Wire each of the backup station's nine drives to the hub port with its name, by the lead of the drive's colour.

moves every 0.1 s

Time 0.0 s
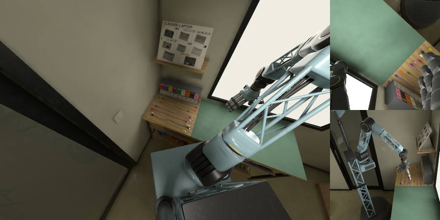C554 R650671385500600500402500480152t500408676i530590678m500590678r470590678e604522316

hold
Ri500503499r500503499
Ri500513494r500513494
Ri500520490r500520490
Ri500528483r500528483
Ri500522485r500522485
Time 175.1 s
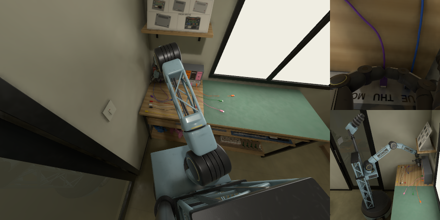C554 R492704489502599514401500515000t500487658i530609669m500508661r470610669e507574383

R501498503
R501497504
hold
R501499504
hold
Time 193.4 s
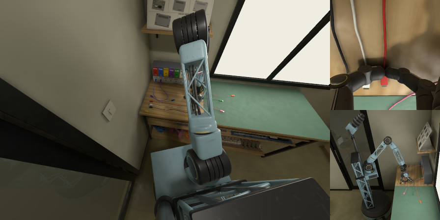C554 R575712413513599502517496598000t500487659i530622660m500509661r470621660e527543368

Rt500504497i500500499m500493496r500501499
Rr500500499
Ri500500499m500493496r500501499
R500499500t500505498i500502498m500492496r500501499
R500497499t500506497i500503498m500491495r500502498
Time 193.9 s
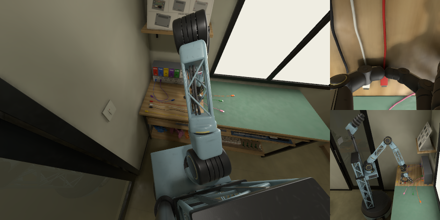C554 R575712412513599502517496598000t500487658i530617664m500508661r470618663e527543368

R500492499
R500486500i500503498m500490494r500502498
R500482500
R500481500t500507496m500488493r500503497
R500486500
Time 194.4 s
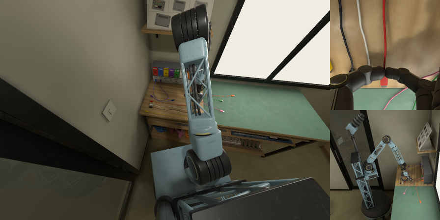C554 R575706412513599502517496598000t500488658i530618663m500508661r470614666e525539364

R500493501t500508495i500500499m500487492r500504497
hold
Rt500509495i500501499m500486491r500504497
hold
Rt500509494i500508494m500485490r500509492
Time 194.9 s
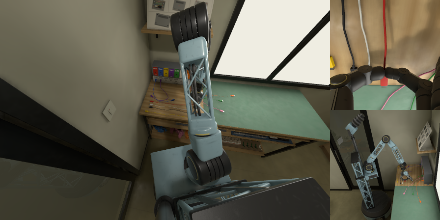C554 R575704412513599502517496598000t500488658i530614666m500508661r470617663e525538363

hold
Ri500508493
Ri500508493
Ri500508493
hold
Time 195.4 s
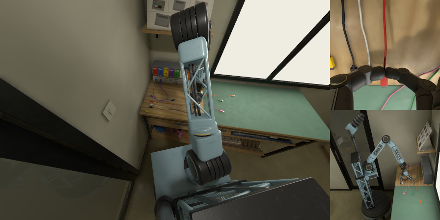C554 R575704412513599502517496598000t500488658i530623659m500508661r470624657e525538363

hold
hold
hold
hold
R496489501500497500500
R491476503500494500500
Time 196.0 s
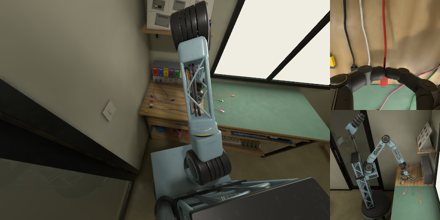C554 R574701413513599502514496599000t500488658i530626655m500508661r470624657e524537361

R483459507500488500500
R477449511500484500500
R470446517499478500500
R464451522499474499500e490480468
R459459529499470499500e492487477
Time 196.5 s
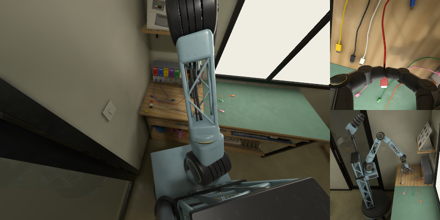C554 R560677421512599507479496598000t500488658i530626655m500508661r470624657e520524345

R456465534500468500500
R455468536500467500500
R455470536500466500500
R452474537500466500500
R452481538500466500500
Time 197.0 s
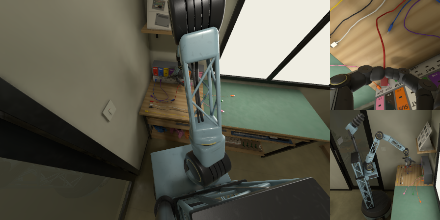C554 R537662440507599512427497569000t500488658i530626655m500508661r470625657e521521340

R453497539500469500500
R454515538500471500500
R458532536500475501500e491528536
R462542533501479501500e490532538
R466547531501483501500
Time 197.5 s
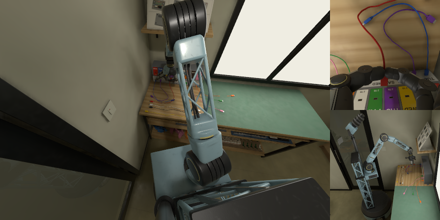C554 R515674458501599513404498529000t500488658i530626655m500508661r470625657e517533355

R468549531501485501500
R474552531501489500500
R481554530502493500500
R489549532502496500500
R496539535
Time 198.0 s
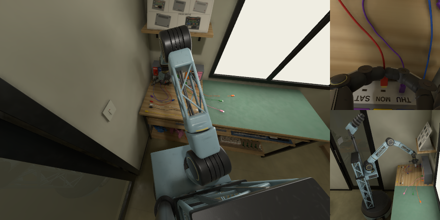C554 R504698474500599513401498514000t500488658i530626655m500508661r470625657e513554374

R501525530
R503514521
R503504511
hold
hold
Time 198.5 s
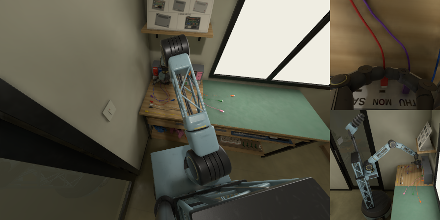C554 R505704482499599514401497514000t500488658i530626655m500508661r470625657e514565381

hold
hold
hold
R502498503500500501500
R504496507e502502501
R505498509
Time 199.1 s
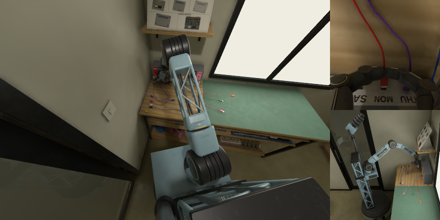C554 R506703484498599514401496514000t500488658i530626655m500508661r470625657e515565381

R502502508
R501503506
R502503504
R501501503
R501500503
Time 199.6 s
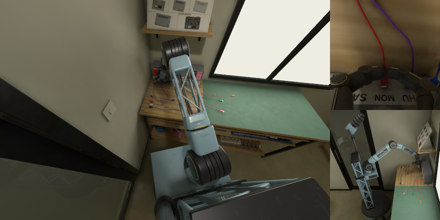C554 R507704486498599514401496514000t500488658i530626655m500508661r470625657e515567382

R500500503
R501499503
R500498504
R499497504
R499497504501500500500
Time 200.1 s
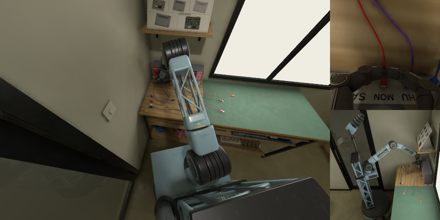C554 R506704487498599514401496515000t500488658i530626655m500508661r470625657e515568383

R500497505
hold
hold
hold
R501498506
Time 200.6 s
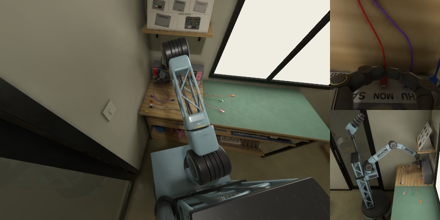C554 R506703487498599514401496515000t500488658i530626655m500508661r470625657e515568383

R501498508
R501498510
R502497511
R502497513
R502499511
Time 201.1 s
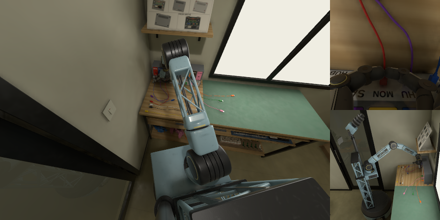C554 R506703489498599514401496515000t500488658i530626655m500508660r470625657e515570384

R502498511
R502499510
R502499505
R501499501
R501500500
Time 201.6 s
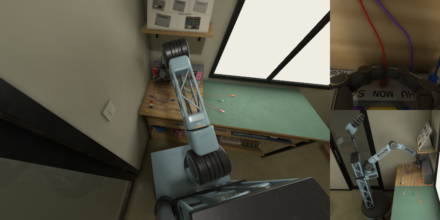C554 R506703489498599515401496515000t500487658i530626655m500508660r470625657e515569383

hold
hold
R501500500t500500499i500498501m500503500r500500499
Rt500496500m500507500
Rt500491500i500499501m500512500r500501499
Rt500490500r500505496
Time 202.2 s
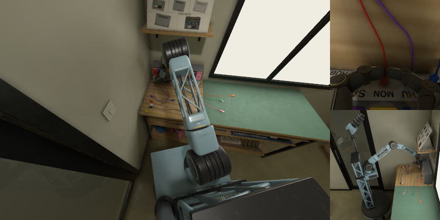C554 R506703489499599515401496515006t500485658i530625657m500514660r470621661e515569383

Rt500495500m500504500r500505496
Rt500499500r500502498
hold
Rm500499500r500501499
R500494496
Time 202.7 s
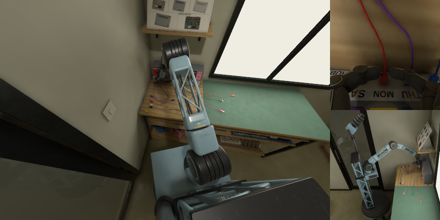C554 R506703489498599515401496514015t500480658i530625657m500518660r470622659e515569383

R499485490
R504479477500504500500
R514482460499512500500
R528488450499521500500
R538495447499528500500e493466472
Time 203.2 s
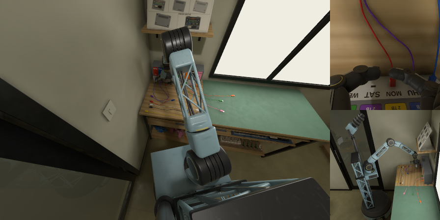C554 R511696474501599515404496529014t500480658i530625657m500518660r470624658e515554374

R544500447499531500500e492472475
R546503447499532500500e493477478
R547502448499533500500e495479480
R546502448499533500500e496483482
R546502448499532500500e498485484
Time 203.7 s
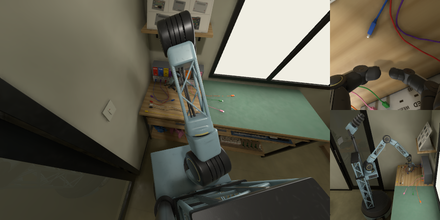C554 R534696447508599512435495576014t500480658i530625657m500518660r470624658e513542363

R546502447499532500500
R546502448499532500500
R546502448499532500500
R546503448499532500500
R546502448499532500500
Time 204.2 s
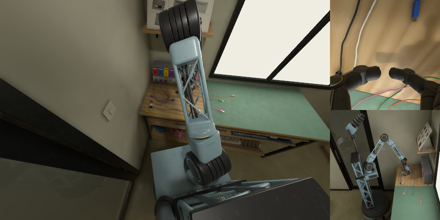C554 R557697420512599507486495599014t500480658i530625657m500518660r470624658e516534356

R542508453499529500500e505499501
R533519463499523500500e507508511
R520526477498514500500e508513518
R510525490499506499500
R502517498
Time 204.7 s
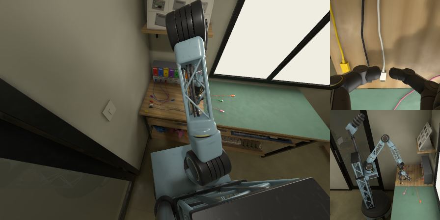C554 R571706404513599501520496598014t500480658i530625657m500518660r470624658e521537361

hold
hold
hold
hold
R501501500
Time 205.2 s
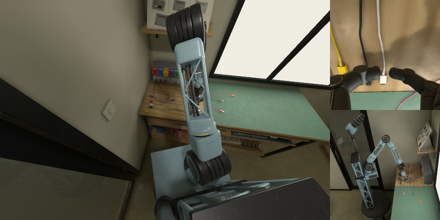C554 R571708404514599501520496598014t500480658i530625657m500518660r470624658e521538362

R503502499
R504503499
R504503499499500501500
R504503499
R505503499
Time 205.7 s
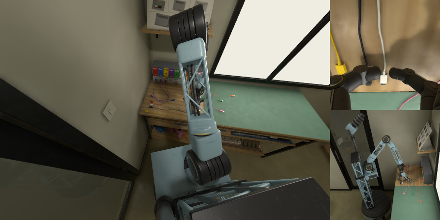C554 R573709403513599500520497598014t500480658i530625657m500518660r470624658e523539363

R504503499
R504503499
R503503500
R502503500
R501503500
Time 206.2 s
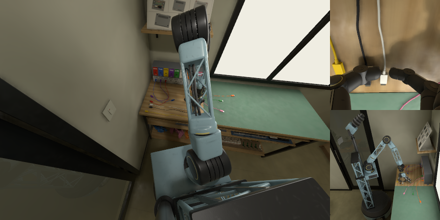C554 R574711403513599500520497598014t500480658i530625657m500518660r470624658e525540365

R500503500
R500504500
R500504500
R500504500
R500503500
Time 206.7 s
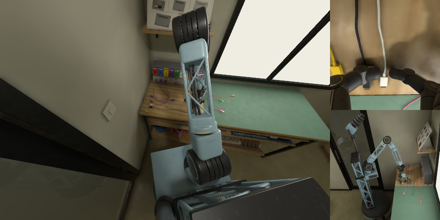C554 R574713403513599500520497598014t500480657i530625657m500518660r470624658e526541366

R500500500
Rt500500501
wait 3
R500500500
hold
R502500500500501500500
R503500500
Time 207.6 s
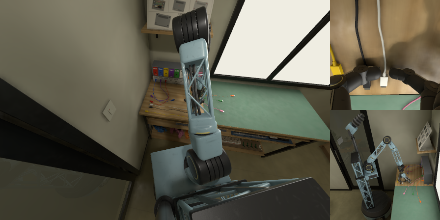C554 R575712403513599500520497598014t500480658i530625657m500518660r470624658e526541366

hold
hold
hold
hold
R501501500
hold
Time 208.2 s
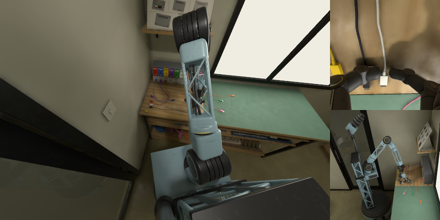C554 R575713403513599500521497598014t500481658i530625657m500518660r470624658e527541366

R500501500
Rt500500501
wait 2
R500501500t500502500m500497500r500501499
Rt500504500m500495500
Rt500504500m500495500
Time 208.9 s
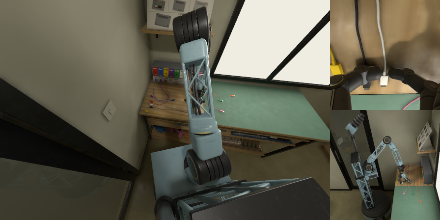C554 R575713403513599500521497598010t500482658i530625657m500515660r470623658e527541366

Rt500504500m500495500
Rt500503500m500495500
Rt500503500m500495500
Rt500504500m500495500
Rm500495500
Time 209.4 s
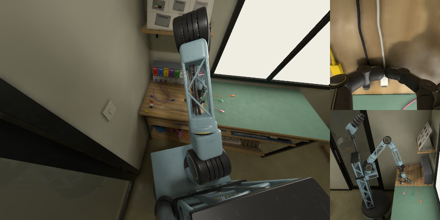C554 R575713403513599500521497598000t500486658i530625657m500509660r470623659e527541366

Rt500501499m500496498
Rt500502499i500498502m500494497r500500499
Rt500503498i500497502r500499500
Ri500497502r500499500
R500500500i500498501
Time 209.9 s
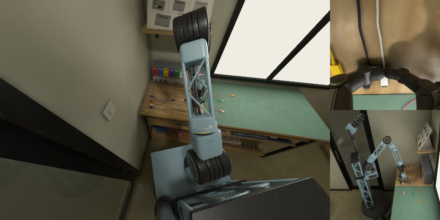C554 R575713403513599500521497598000t500487658i530621660m500508660r470617663e527541366

R500497500i500497503
R500493500r500504496
R500487500i500496503
R500483500i500499501m500494496r500504497
R500481500t500504498i500499500m500493496r500503497
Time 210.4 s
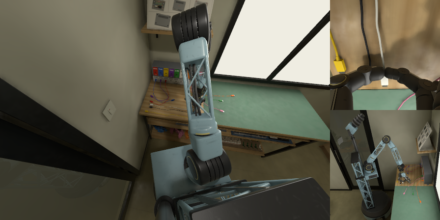C554 R575708403513599500521497598000t500487658i530618663m500508660r470616665e525538363

R500484499t500503498i500497502m500494496r500503498
Rt500504498i500497502m500493496
Ri500495504m500492496r500496503
Ri500495504m500492495r500497502
Rt500505498i500495503m500491495r500497502
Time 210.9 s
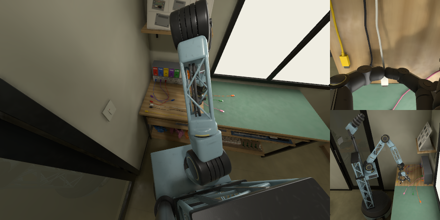C554 R575704403513599500521497598000t500487658i530613666m500508660r470615665e524536360

Rt500505497i500513489r500511491
hold
hold
hold
hold
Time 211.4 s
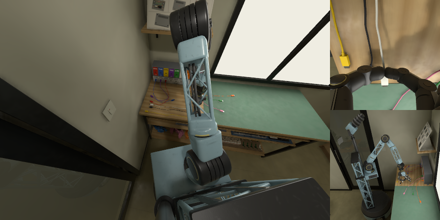C554 R575704403513599500521497598000t500487658i530626656m500508661r470625657e524536360

hold
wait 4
R496489502500497500500
R492476504500493500500
R486459507501488499500
R481449510500484499500
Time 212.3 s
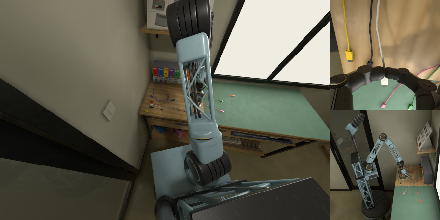C554 R571693405513599503509496600000t500487658i530626656m500508661r470625657e521530353

R475446517500478499500e488473459
R471450524500473500500e493478465
R466458533500469500500e498485475
R463464539499467500500e503491484
R462468542499465499500e505494492
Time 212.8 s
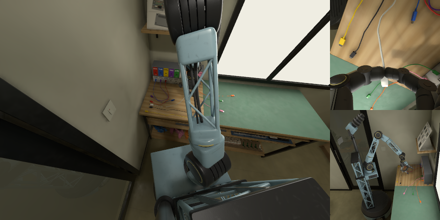C554 R555670420511599508459497591000t500487658i530626655m500508661r470625657e519520337

R463469542500465500500e507496496
R462474542500465500500
R461482544500465500500
R461499545500468500500
R463517545501471501500
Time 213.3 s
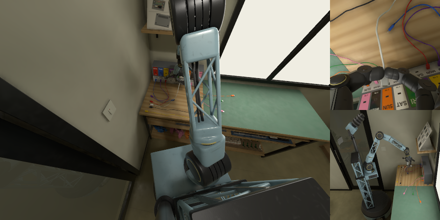C554 R536662443505599512414498552000t500487658i530626655m500508661r470625657e521522341

R467533542501475501500
R471541540501479501500
R473546537501483500500
R476548536501485500500e494538541
R480552533502489500500e493541539
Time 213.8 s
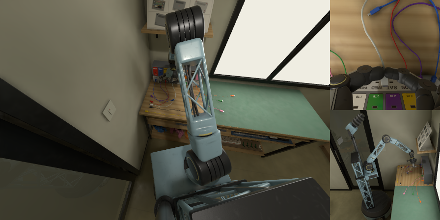C554 R522684463501599513402498520000t500487658i530626655m500508661r470625657e519539362

R487554531502493500500e495542536
R494549532502497500500e497542533
R499538534502499500500e500539530
R502524529e502529521
R504513521502500501500e503518513
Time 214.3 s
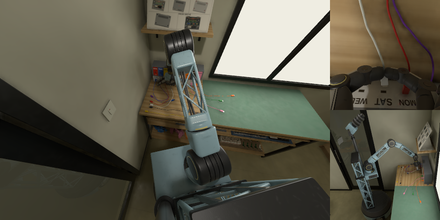C554 R519703478500599514401498515000t500487658i530626655m500508661r470625657e518559378

R503504511e502508506
Re501502502
hold
hold
R502498503
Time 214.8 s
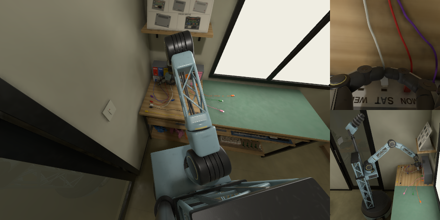C554 R520703480500599516401497515000t500487658i530626655m500508661r470625657e518561379

R502497507
R502499508
R501502507
R501503505
R501502504
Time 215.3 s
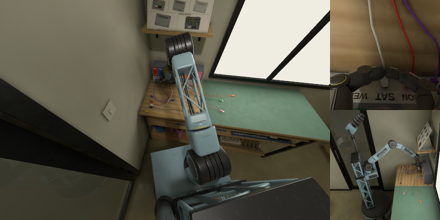C554 R521703483500599516401497515000t500487658i530626655m500508661r470625657e519563381

R501501503
R501501503
R501500503
R501499503
R499498504
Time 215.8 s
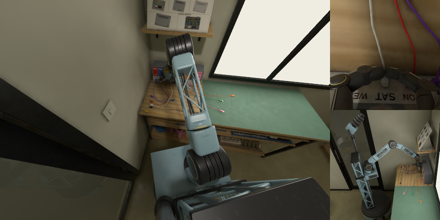C554 R521704484500599515401497515000t500487658i530626655m500508661r470625657e519564382

R498498504
R497498504500500500500
R498498505
hold
hold
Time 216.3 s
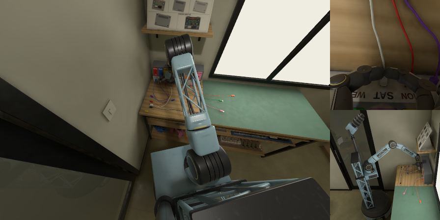C554 R520703485500599515401497515000t500487658i530626655m500508660r470625657e519565382

hold
R500499505
R500499508
R501499509
R501499510
R501499509
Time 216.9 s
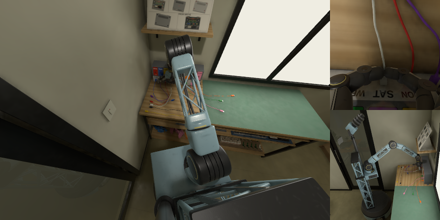C554 R520703487500599515401497515000t500487658i530626655m500508660r470625657e519566383

R502499511
R502499511
R502499510
R501499505
R501499501
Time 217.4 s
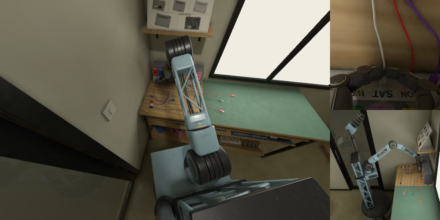C554 R520703487500599515401497516000t500486658i530626655m500508660r470625657e519566383

R501500500
hold
hold
R501500500t500501500i500499501m500504500r500499500
Rt500497500m500508499
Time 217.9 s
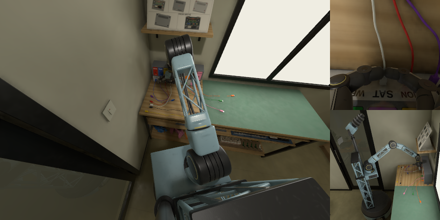C554 R520703486500599516401497515000t500487658i530626656m500509660r470623659e519565382

Rt500493500m500512499r500501499
R500500500t500491500i500499501r500505496
Rt500494500m500504500r500503497
Rt500498500m500500501r500502497
R500498499t500501500r500501499
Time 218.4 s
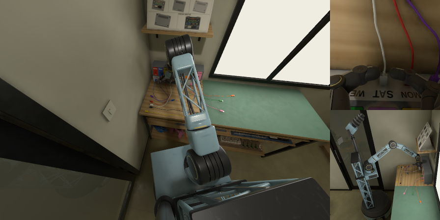C554 R520703486500599515401497515016t500479657i530625657m500518660r470623658e519565382

R499490494
R497482485500499500500m500499500
R490479469500491500500
R482484454499482500500
R476492446499473500500
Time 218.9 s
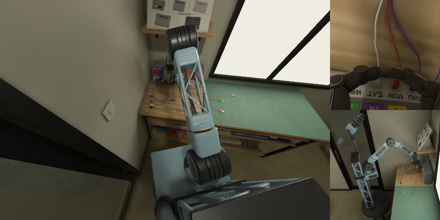C554 R515696472497599515400497498014t500480658i530625657m500517660r470625657e520554375

R472499444499467500500
R471503445499464500500
R470503445499464500500e511479484
R470502445498464499500
R470502444498463499500
